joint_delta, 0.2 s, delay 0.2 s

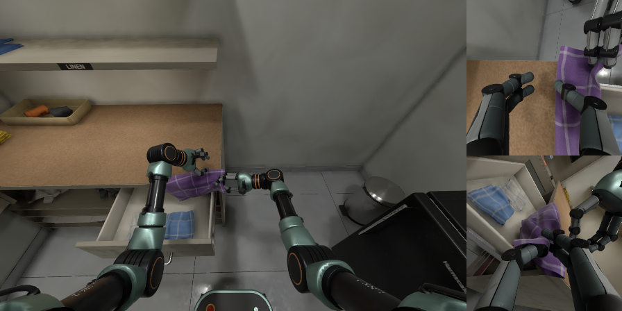R joints 21 -8 59 68 -76 -71, 547 60 821, 12 95 -28, 45 20 87, 0, tips 0 1 144, 12 3 146, -12 5 148. L joints 19 -2 92 25 -80 3, 622 123 867, 47 -45 -76, -87 -12 -47, 31, tips 0 24 146, 12 -24 147, -12 -24 147. Torso joints 705. Base. Head 0 48. Camera 133 1 1465, 67 0 -74, 0 -100 0

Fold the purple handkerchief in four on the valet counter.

R495501506500497500501t500523485i500481490m500478487 L585445411397383571501t500501500i500500500m500500500 B500500500
